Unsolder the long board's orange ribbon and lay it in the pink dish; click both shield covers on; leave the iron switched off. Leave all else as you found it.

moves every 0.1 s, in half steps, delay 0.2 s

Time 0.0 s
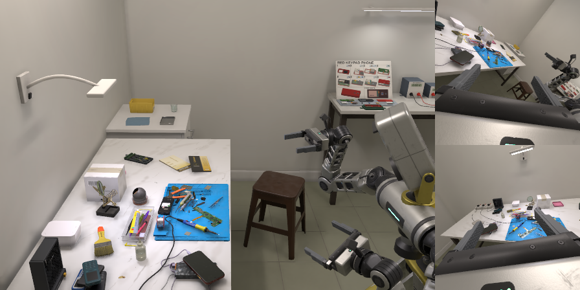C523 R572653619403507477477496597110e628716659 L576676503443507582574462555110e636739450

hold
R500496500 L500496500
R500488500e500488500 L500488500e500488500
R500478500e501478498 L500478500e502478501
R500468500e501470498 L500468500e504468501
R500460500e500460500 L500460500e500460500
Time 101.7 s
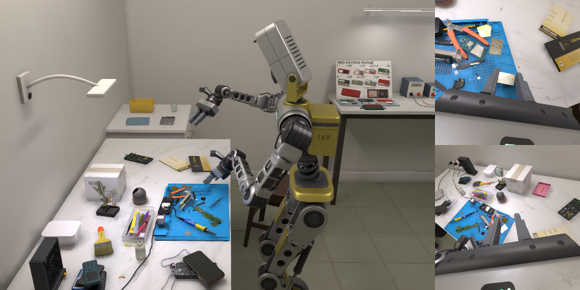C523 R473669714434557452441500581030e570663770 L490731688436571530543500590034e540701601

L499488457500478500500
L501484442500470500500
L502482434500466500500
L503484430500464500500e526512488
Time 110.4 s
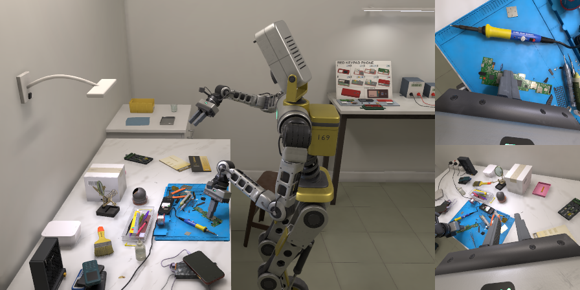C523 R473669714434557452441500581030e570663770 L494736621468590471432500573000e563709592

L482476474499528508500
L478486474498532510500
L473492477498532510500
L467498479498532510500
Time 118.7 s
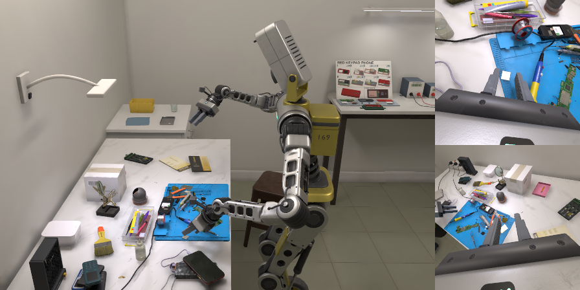C523 R473669714434557452441500581030e570663770 L472732588437571533546500589033e561672528

L491516507
L489522506e486512510
L490522505e486508508
L492520503e489506506
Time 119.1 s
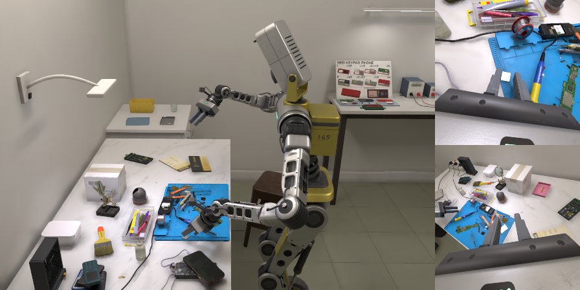C523 R473669714434557452441500581030e570663770 L471734589437571533547500588027e560673529

L497516503
L499510502
L500506500
hold
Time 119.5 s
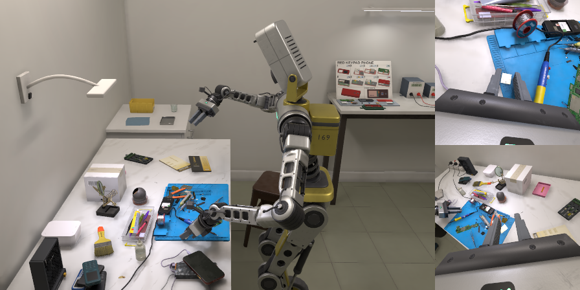C523 R473669714434557452441500581030e570663770 L469738590437570533547500588027e558675530

hold
L500504500
L500502500498500499497
hold
L500500500501500498497
L500500500
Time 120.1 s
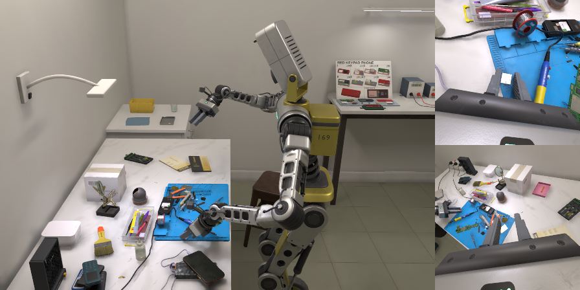C523 R473669714434557452441500581030e570663770 L469739590437571532547501588024e558675530

L500500500500500500497
hold
hold
hold
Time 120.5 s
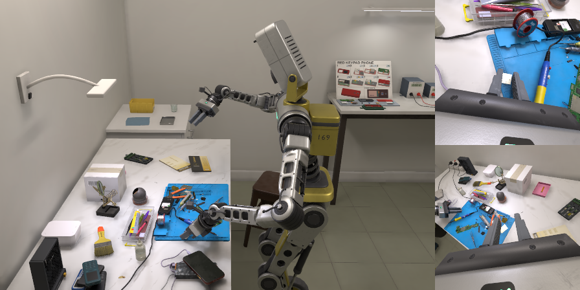C523 R473669714434557452441500581030e570663770 L469739590437571533547500588021e557675530

L500498500
L500486500
L500472500
L500466500
L500468500
L500480500
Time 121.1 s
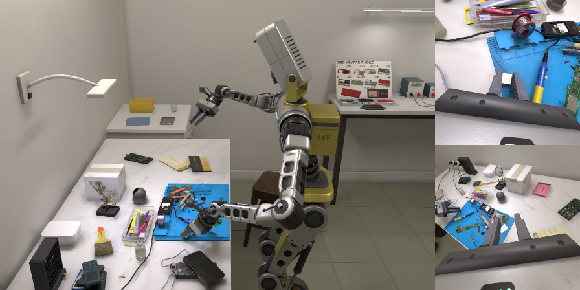C523 R473669714434557452441500581030e570663770 L470735590437571533547500588020e557672529

hold
hold
hold
hold
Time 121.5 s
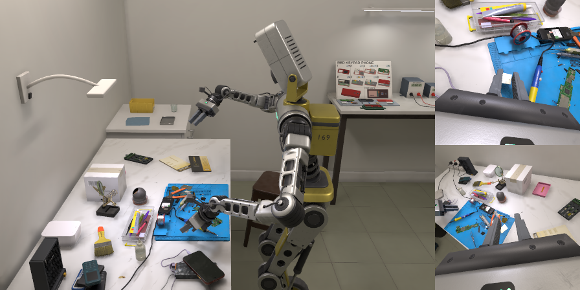C523 R473669714434557452441500581030e570663770 L470731590437571533547500588020e557671528

Le493492497
Le487484495
hold
L505496504500494500500
L511494511500486500500
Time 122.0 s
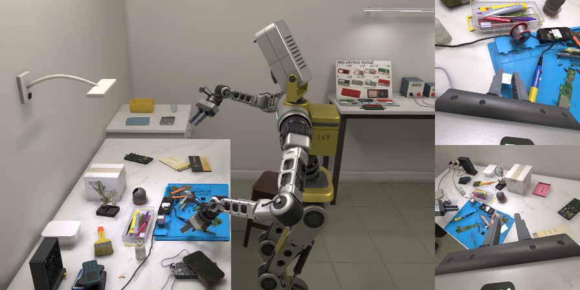C523 R473669714434557452441500581030e570663770 L469731590437571533547500588020e556669527

L514492518500478500500e510528512
L513492522500472500500e512544524
L510496523500468500500e517562539
L508502524500466500500e517570551
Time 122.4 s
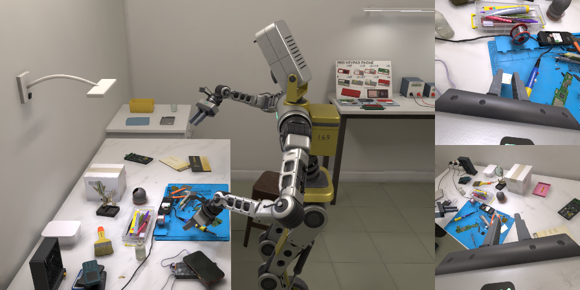C523 R473669714434557452441500581030e570663770 L472729594433571523532500595020e558675530

L506508528500466500500
L509508531500466500500
L517508534500466500500
L521506534498464499500
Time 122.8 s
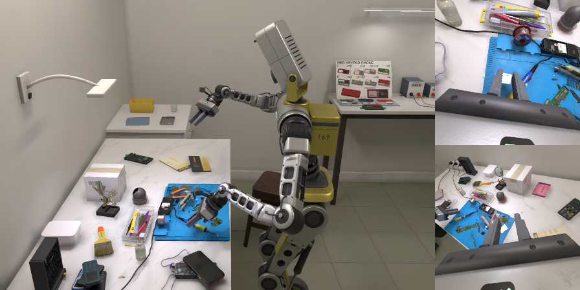C523 R473669714434557452441500581030e570662770 L474730600430571505507500600020e560690543

L528504532498466499500
L534502530499466502500
L541500528500466500500
L546498524500466500500
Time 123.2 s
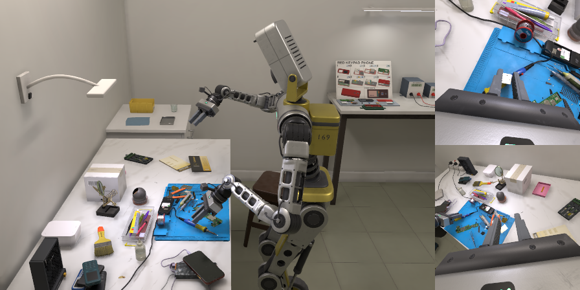C523 R473669714434557452441500581030e570662770 L480731607431571486480500598020e562701558

L548496520500466500500
L549500517500466500500
L547504516498466499500
L542510518498466499500
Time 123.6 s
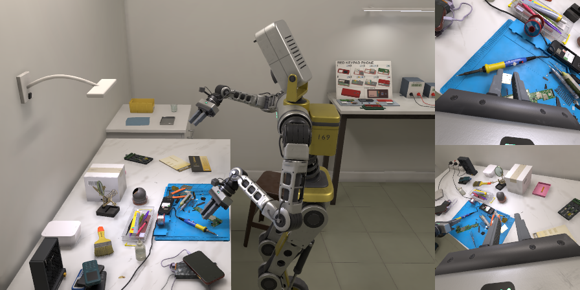C523 R473669714434557452441500581030e570662770 L491731612437571468455500589020e567706571

L537516521500466500500e504510551
L532518518500470500500e492506538
L520514514500480500500e489504524
L511510511500488500500e491502514
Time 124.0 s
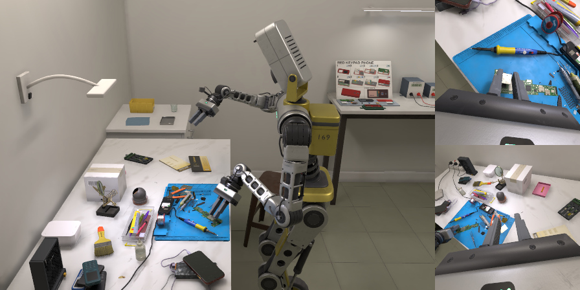C523 R473669714434557452441500581030e570662770 L499733615445571455436500577020e568708580

L507504505e493500506
hold
L500500500
hold
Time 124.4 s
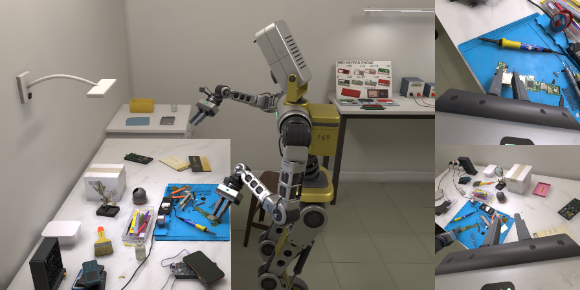C523 R473669714434557452441500581030e570663770 L501735617449570450430500572020e566709584

L500502500
L500510500501498498500
L500518500e493498497
L499516502502498501500e491498495
L500510500
L500504500500500500500
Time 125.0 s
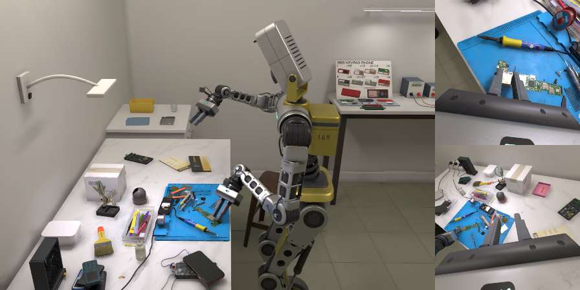C523 R473669714434557452441500581030e570663770 L501737617450571450430500571020e565709583

L500502500498500499507
hold
hold
hold
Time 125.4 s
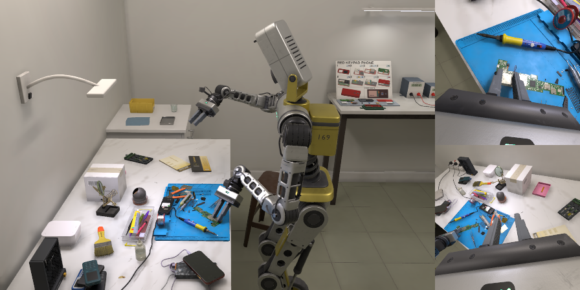C523 R473669714434557452441500581030e570663770 L501738617450571450429500571028e565709584

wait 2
L500498500
L500488500
L500480500
hold
L500496500
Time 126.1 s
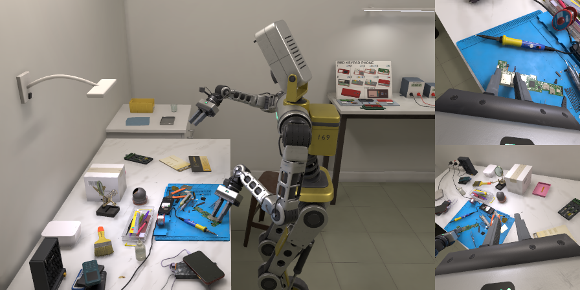C523 R473669714434557452441500581030e570663770 L501736617450571450429500571027e565709584

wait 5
L500498500
hold
hold
L499500502506500496472
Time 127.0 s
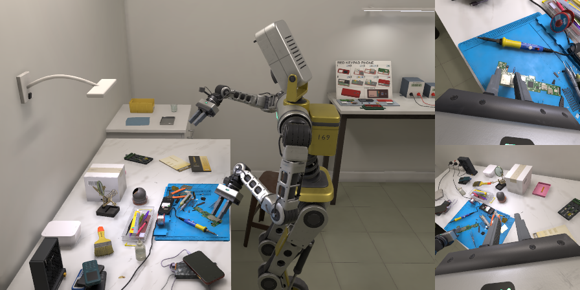C523 R473669714434557452441500581030e570663770 L501735617450571450429500571027e565709584

L499502502511500489500e514502509
L499502502515500484500e521504517
L499502504517500483500
L499504504516500485500
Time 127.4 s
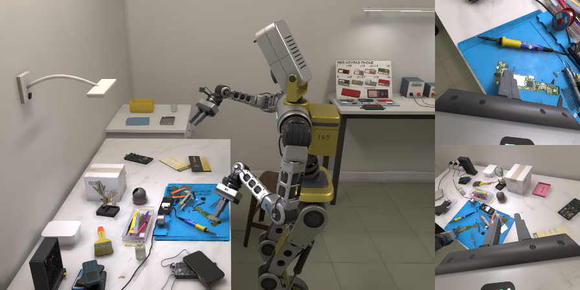C523 R473669714434557452441500581030e570663770 L501735618454576454429500571000e567709586

L499508502513500488500
L502512501
L502514501501500498500
L500512500
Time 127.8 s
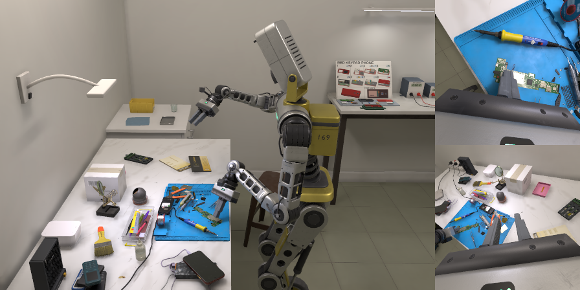C523 R473669714434557452441500581030e570663770 L500736618462585463429500571000e567709586

hold
L500502500
hold
hold
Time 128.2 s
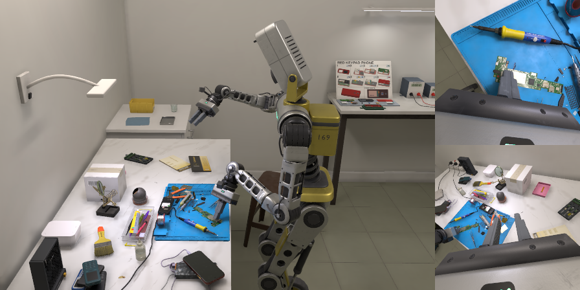C523 R473669714434557452441500581030e570663770 L501738618463585462429500571000e568709586

L504504500
L507504498
L507506498
L503508499
L498508499
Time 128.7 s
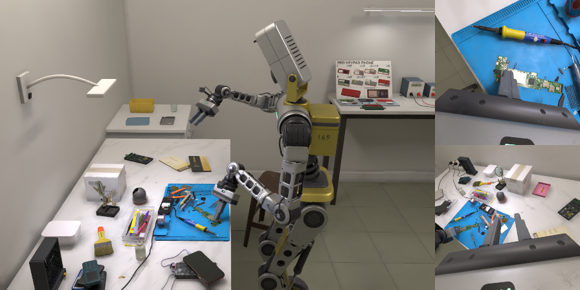C523 R473669714434557452441500581030e570663770 L501738618462585463429500571000e568709586

L496508499
L492508499
L492510499
L497510503
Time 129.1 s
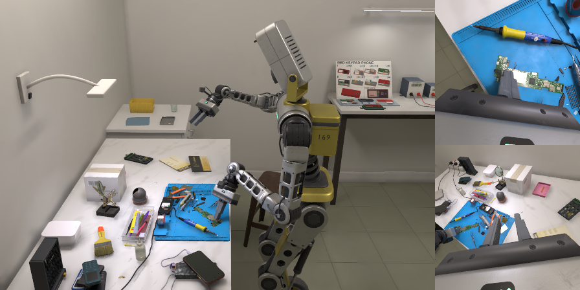C523 R473669714434557452441500581030e570663770 L501738618462585462429500571000e568709586

L502510505
L502510501
L503510497
L503510493
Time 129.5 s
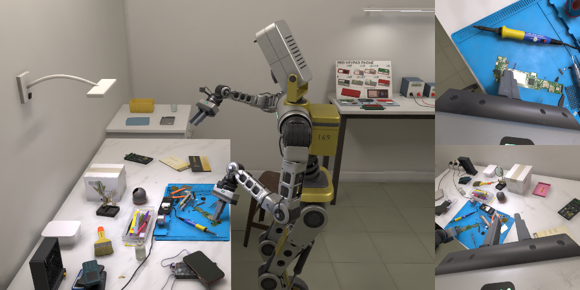C523 R473669714434557452441500581030e570663770 L501738618462584462429500570000e568709587

L502512490
L502516494
L503520497
L503524497
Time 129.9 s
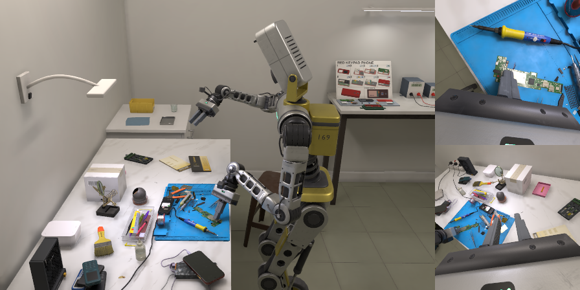C523 R473669714434557452441500581030e570663770 L501738618462585463430499571000e568709586

L505530498
L506534496
L506536496
hold
